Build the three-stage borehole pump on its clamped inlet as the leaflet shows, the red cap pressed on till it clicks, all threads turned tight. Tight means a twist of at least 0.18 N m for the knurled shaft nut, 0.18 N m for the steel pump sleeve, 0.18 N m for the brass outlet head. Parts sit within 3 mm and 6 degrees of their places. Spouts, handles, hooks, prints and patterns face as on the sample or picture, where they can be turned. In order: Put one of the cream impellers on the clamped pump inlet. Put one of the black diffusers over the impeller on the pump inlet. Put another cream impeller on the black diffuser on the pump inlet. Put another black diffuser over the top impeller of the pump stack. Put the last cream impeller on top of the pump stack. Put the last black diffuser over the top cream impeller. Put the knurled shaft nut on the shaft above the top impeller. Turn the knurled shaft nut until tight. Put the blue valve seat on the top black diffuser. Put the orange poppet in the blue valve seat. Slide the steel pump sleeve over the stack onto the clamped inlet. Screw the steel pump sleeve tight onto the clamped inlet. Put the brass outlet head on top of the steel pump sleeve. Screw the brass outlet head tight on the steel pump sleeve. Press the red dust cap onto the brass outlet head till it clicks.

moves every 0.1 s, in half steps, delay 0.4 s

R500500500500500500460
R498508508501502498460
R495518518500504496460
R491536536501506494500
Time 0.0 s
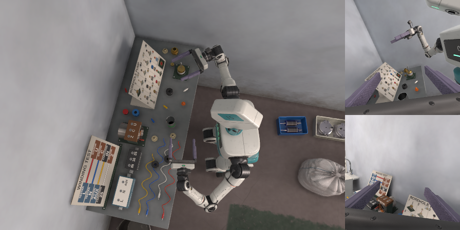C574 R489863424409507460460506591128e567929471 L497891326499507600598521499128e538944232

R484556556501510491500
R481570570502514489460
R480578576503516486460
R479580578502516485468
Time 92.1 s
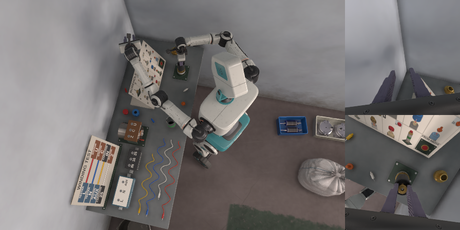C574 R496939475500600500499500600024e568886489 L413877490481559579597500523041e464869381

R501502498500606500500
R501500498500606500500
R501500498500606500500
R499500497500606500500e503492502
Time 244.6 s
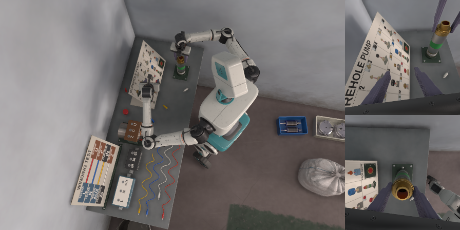C574 R496929475500600500593500463060e568877489 L447923434502578563600500496070e449900323

R500498500500526500500
hold
hold
R500498500500500500500
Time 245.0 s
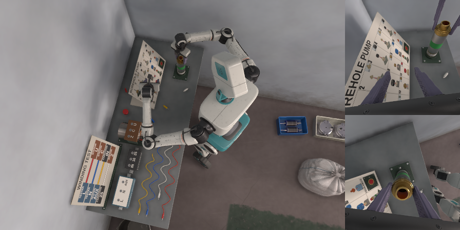C574 R496929475500600500575500434060e568878489 L447923434502578563600500496070e449900323

hold
R500498500500500500512
hold
hold
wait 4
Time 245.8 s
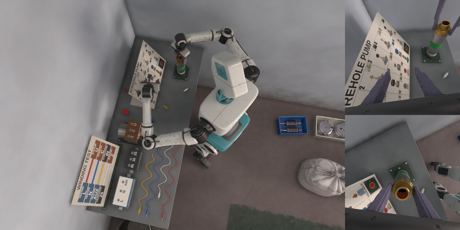C574 R496929475500600500569500428060e568878489 L447923434502578563600500496070e449900323

hold
R500502500500458500500
R500502500500414500500
R500500500500400500500
R500500500500400500500
R500500500500400500500
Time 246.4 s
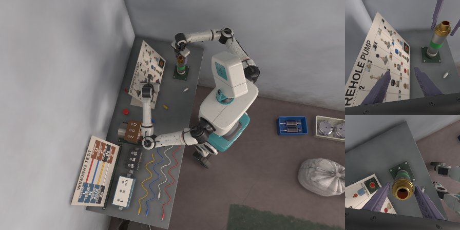C574 R496929475500600500569500428072e568878489 L447923434502578563600500496070e449900323

R500500500500400500500
R500500500500398500500
R500500500500398500500
R500500500500400500500
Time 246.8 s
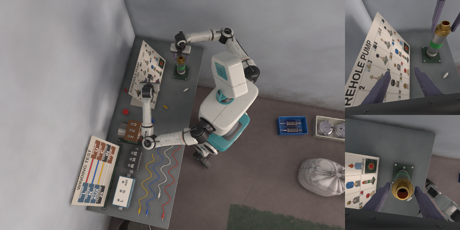C574 R496929475500600500600500490072e568877489 L447923434502578563600500496070e449900323

R500500500499400502500
R500500500499400502500
R500500500500400500500
R500500500500400500500
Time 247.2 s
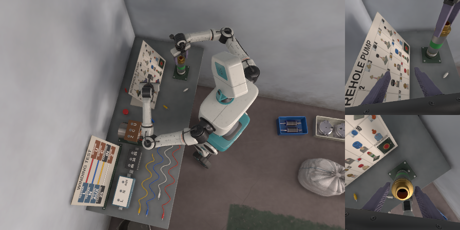C574 R496929475501600500578500562072e568876489 L447923434502578563600500496070e449900323

R500500500500398500500
R500500500500398500500
R500500500500400500500
R500500500500400500500
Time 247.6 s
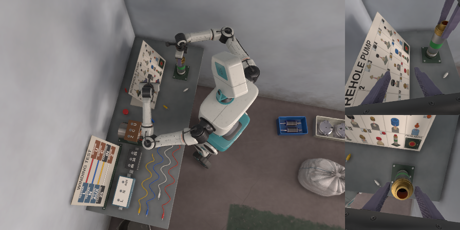C574 R496929475500600500513500599072e568876490 L447923434502578563600500496070e449900323

R500500500500400500500
R500500500500400500500
R500500500500400500500
R500500500500400500500
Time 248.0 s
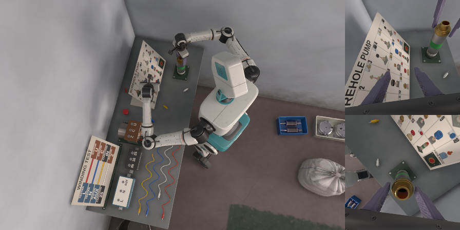C574 R496929475500600500440500580072e568876490 L447923434502578563600500496070e449900323

R500500500500398500500
R500500500500398500500
R500500500500404500484
R500500500500430500500
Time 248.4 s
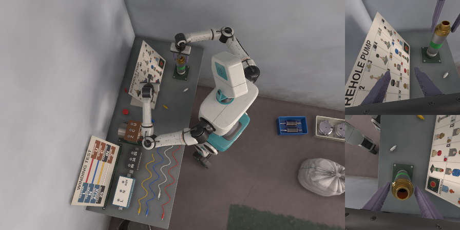C574 R496929475500600500401500516072e568875490 L447923434502578563600500496070e449900323

R500500500500458500500
R500500500500480500500
hold
R500500500500500500495
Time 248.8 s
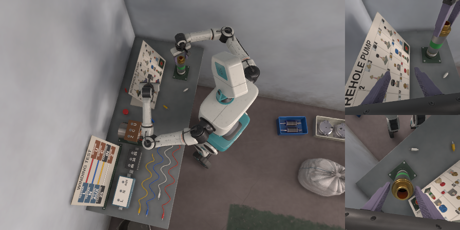C574 R496929475500600500417500444072e568875490 L447923434502578563600500496070e449900323

hold
hold
hold
R500500500500520500500
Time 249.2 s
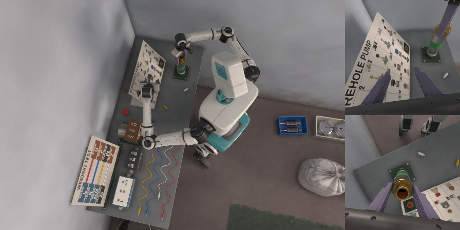C574 R496929475500600500430500428059e568875490 L447923434502578563600500496070e449900323

R500500500500540500500
R500500500500546500500
R500500500500546500500
R500500500500544500500
R500500500500544500500
R500500500500546500500
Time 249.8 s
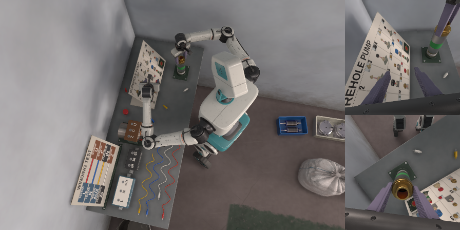C574 R496929475500600500418500443059e568875490 L447923434502578563600500496070e449900323

R500500500500546500500
R500500500500546500500
R500500500500546500500
R500500500500544500500
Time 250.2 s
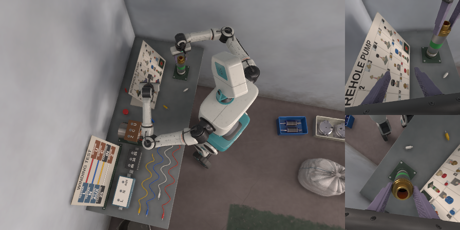C574 R496929475500600500403500475059e568875490 L447923434502578563600500496070e449900323

R500500500500544500500
R500500500500546500500
R500500500500546500500
R500500500500546500500
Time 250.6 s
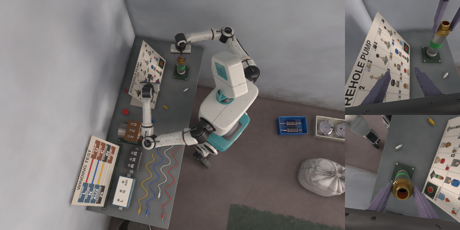C574 R496929475500600500400500510059e568875490 L447923434502578563600500496070e449900323

R500500500500544500500
R500500500500534500500
R500500500500496500500
hold
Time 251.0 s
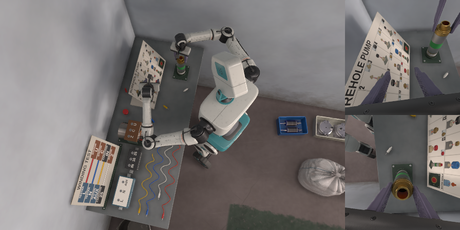C574 R496929475500600500410500543059e568876490 L447923434502578563600500496070e449900323

hold
hold
hold
R500500500500518500500
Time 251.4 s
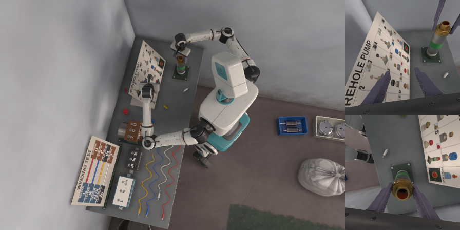C574 R496929475500600500414500552059e568876490 L447923434502578563600500496070e449900323

R500500500500538500500
R500500500500546500500
R500500500500546500500
R502500501500534500500
hold
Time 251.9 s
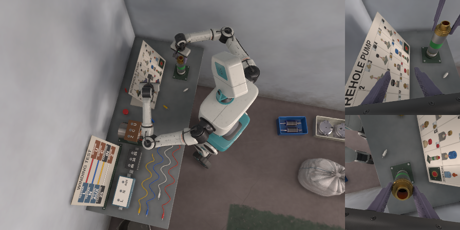C574 R496929475500600500419500559059e568876490 L447923434502578563600500496070e449900323

hold
R502500501500506500517
hold
R502498501
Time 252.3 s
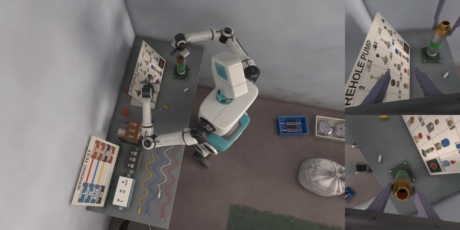C574 R496929475500600500434500575060e568876489 L446923434502578563600500496070e449900323

hold
hold
hold
R498500499500502500500
hold
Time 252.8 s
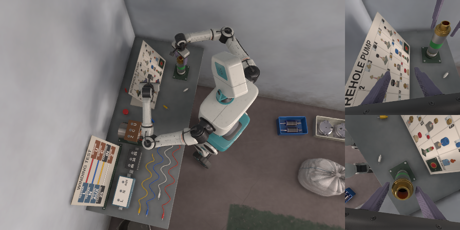C574 R496929475500600500435500576077e568876490 L447923434502578563600500496070e449900323

R500500500
hold
hold
R500490500 L493490489498494499489
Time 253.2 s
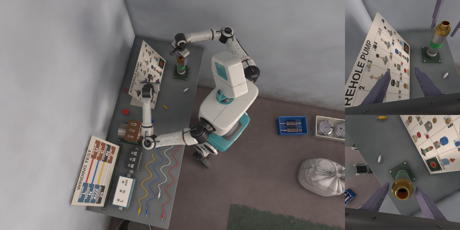C574 R496929475500600500437500577077e568876489 L447923434502578563600500496070e449900323

R500476500 L484478472497488498500
R498458503 L471462451495480497500
R498448511e501454498 L460450433493472496500
R497452533 L454444423489468496500
R494464559 L453446420489466496500
R490480582 L459472423490468494500
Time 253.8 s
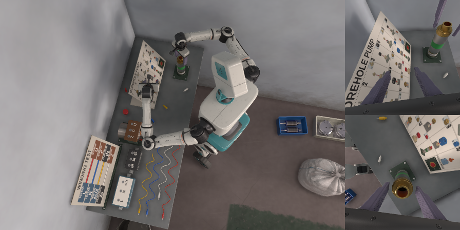C574 R496927475500600500437500577077e568875489 L445921431500578562600499501070e448899321

R487488599 L464506426491472495500
R486498600 L474544430493476496500
R487506594 L481572433492478498500
R490524573 L478586441492480498500
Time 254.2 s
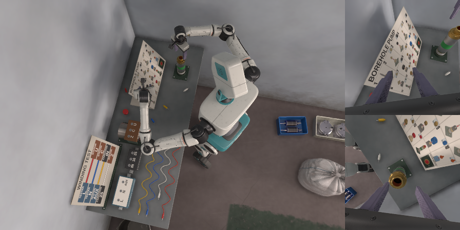C574 R495917482500600500437500577077e567867489 L435909415488582555597497524059e448891313

R493542549 L472590452495480497500
R497548526 L458588469495478497500
R498540511 L442584485493478496500
R498522503 L429582499492476498500
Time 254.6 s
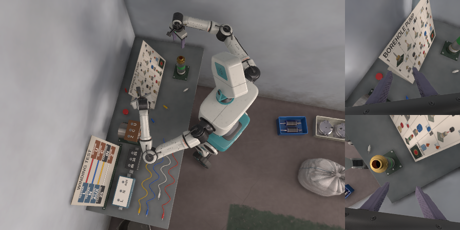C574 R492916503500600499437501577077e563865486 L429917399481586547590496543059e452890299

L424580507492476498500
L421580510492476498500
L421578510492474498500
L426576508494476499500
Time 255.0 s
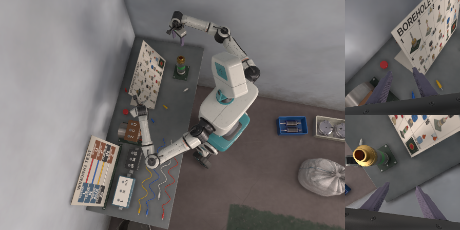C574 R491925510500600500437501577077e561869486 L420937392476588540582496557059e455893294

L431568509494478499500
L448552507496482500500
L467532506497488501500
L484514504
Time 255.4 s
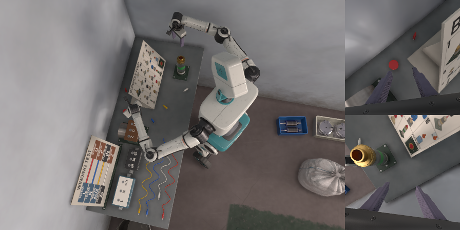C574 R491925510500600500437500577077e561869486 L403955393472591529569498572059e452901305

hold
hold
hold
L497508501
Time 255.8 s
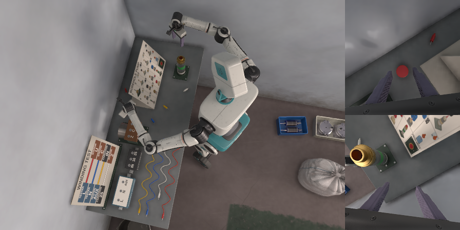C574 R491925510500600500437500577077e561869486 L391967394470593522559500581059e452905316

L496516502
L496526502
L496532502
L496534502
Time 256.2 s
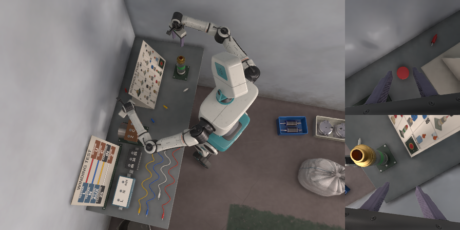C574 R491925510500600500437500577077e561869486 L391967395469593522559500581059e452906316

L496528502
L499520502
L500512500
hold
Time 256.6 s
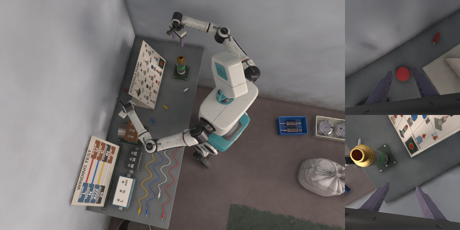C574 R491925510500600500437500577077e561869486 L390972395470593522559500581059e452907318

hold
hold
L500500500500500500478
L500502500
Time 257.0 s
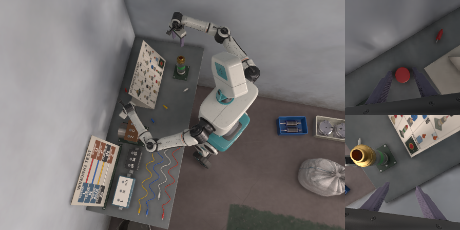C574 R491925510500600500437500577077e561869486 L389977395470593522559500581059e453909319

hold
hold
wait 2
L500500500500500500493
hold
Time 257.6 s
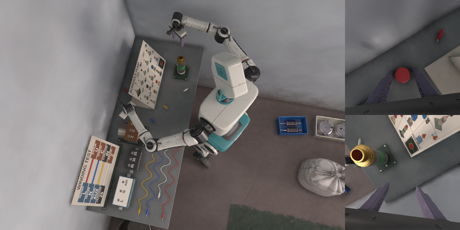C574 R491925510500600500437500577077e561869486 L389978395469593522559500581053e453909319

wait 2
L500490500
L501476498
L501454498500502500500
L505434499500504500500
L509414496501508498500
L511404493499512497500
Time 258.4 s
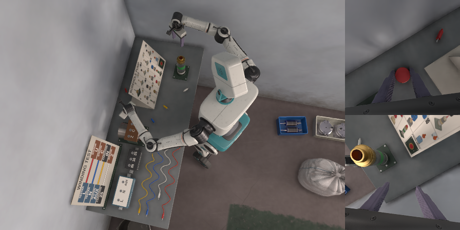C574 R491925510500600500437500577077e561869486 L389977395469593522559500581041e453909319

L515396490498516499500
L517394491500516500500
L517394491500516500500
L515394490498516499500
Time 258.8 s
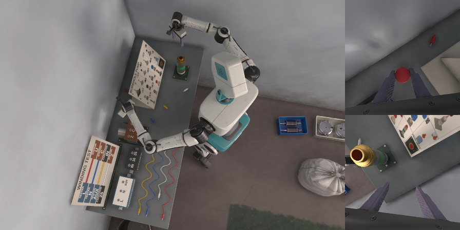C574 R491925510500600500437500577077e561869486 L390963395470592523561500579041e451904315

L516396493499514497500
L519400495501514498500
L530414504500516500500
L545434514500516500500
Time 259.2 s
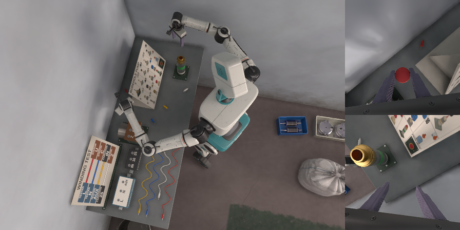C574 R491925510500600500437500577077e561869486 L394940392473592527570500571041e449896312

L564462532500516500500
L581484549500516500500
L590498556498514499500
L593502558499514497500
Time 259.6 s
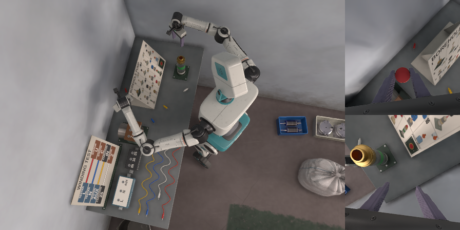C574 R491925510500600500437500577077e561869486 L399918392476593529578500562041e447888312

L593502558501516498500
L594500556501516498500
L593500558501516498500
L593500558500516500500e497486549
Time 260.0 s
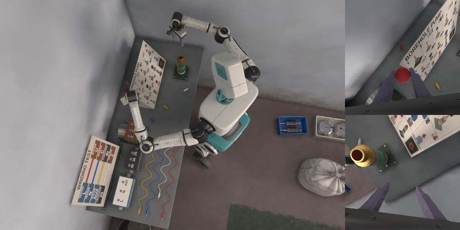C574 R491925510500600500437500577077e561869486 L415913401480593531585501553041e446887317

L592502557500516500500e498482547
L591500559501516498500
L586500568501516498500
L577500574500516500500
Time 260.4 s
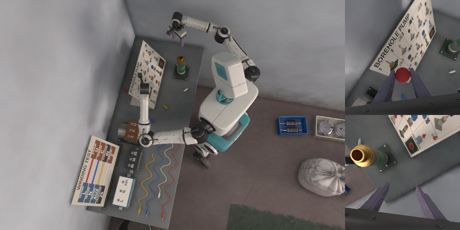C574 R491925510500600500437500577077e561869486 L436913414484593534591500542041e445889327

L569500581500516500500
L562496589501514498500
L558496591503514499500
L557498593502516501500
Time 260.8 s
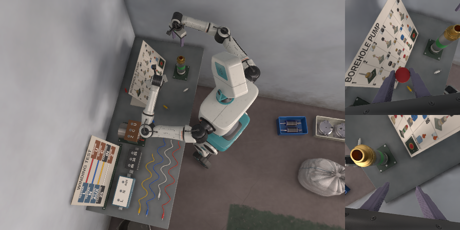C574 R491925510500600500437500577077e561869486 L456913428488593535595500531041e446887341

L558498588502516501500
L558500584503516499500
L558504572503516499500
L557508561502514501500
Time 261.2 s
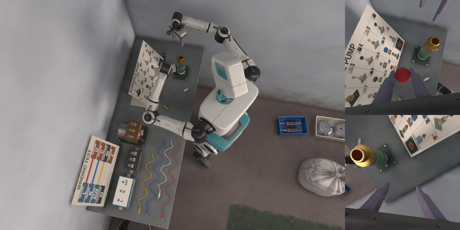C574 R491925510500600500437500577077e561869486 L470912447493593536598500520041e451884360

L556510551502514501500
L552510542503514499500
L539510529501510498500
L525508517500506500500
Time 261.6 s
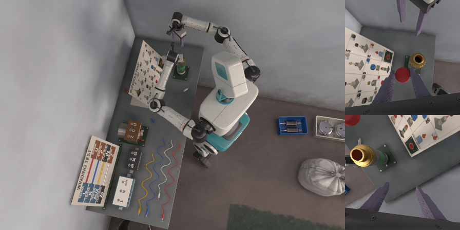C574 R491925510500600500437500577077e561869486 L483913465497593537600500508041e461881377

L512502507
hold
hold
hold
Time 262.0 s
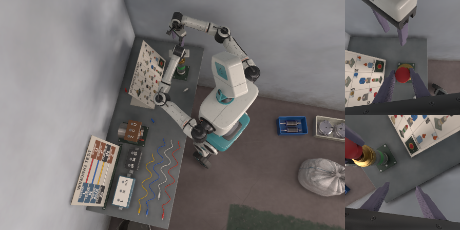C574 R491925510500600500437500577077e561869486 L494915475501593537600500498041e468880385

L499502502
L499506502
L499510502
L500512500503500499500
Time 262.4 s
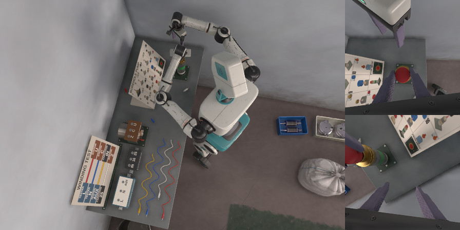C574 R491925510500600500437500577077e561869486 L496915476501593537600500497041e469880386

L500514500
L500516500
L500516500
L500516500
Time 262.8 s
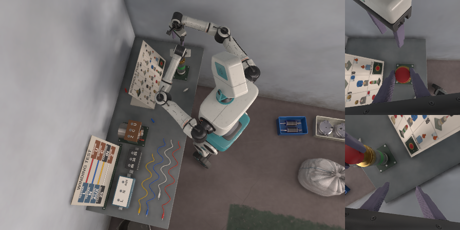C574 R491925510500600500437500577077e561869486 L496917476501593537600500497041e469880386

L500512500
L500506500
L500502500
hold
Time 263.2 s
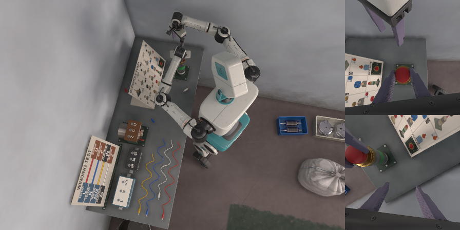C574 R491925510500600500437500577077e561869486 L496920476501592538600500497041e468883385

hold
L500504500
L500508500
L500512500
L500516500
L500518500
L500520500
hold
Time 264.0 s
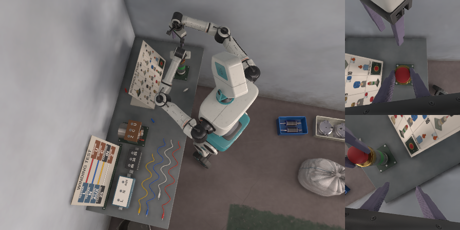C574 R491925510500600500437500577077e561869486 L496921476501592539600500497041e468884384

hold
L500516500
L500514500
L500508500
L500504500
R500500500 L500500500
L500498500
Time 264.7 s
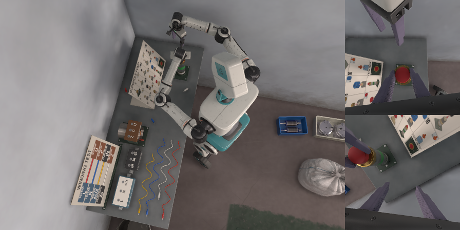C574 R491925510500600500437500577077e561869486 L496922476501592539600500497041e468884384

L500496500
hold
hold
L500498500498500499517
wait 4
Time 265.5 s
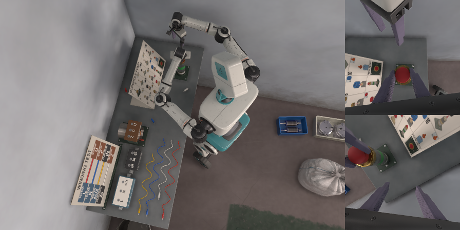C574 R491925510500600500437500577077e561869486 L496922476501592539600500497041e468884384

L500502500
hold
hold
L501494498
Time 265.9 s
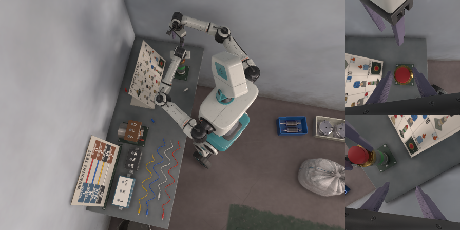C574 R491925510500600500437500577077e561869486 L496921476501593538600500497058e468883385

L500484496
L499474486e497496498
L499468474
L497468461
L497472452
L499480458
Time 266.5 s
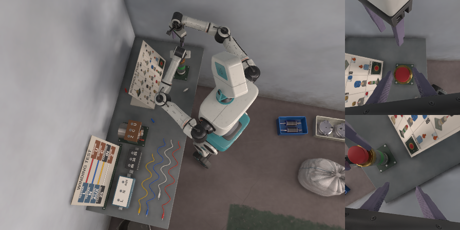C574 R491925510500600500437500577077e561869486 L496919475502593538600500497058e468882385

L498488471
L499496486
hold
hold
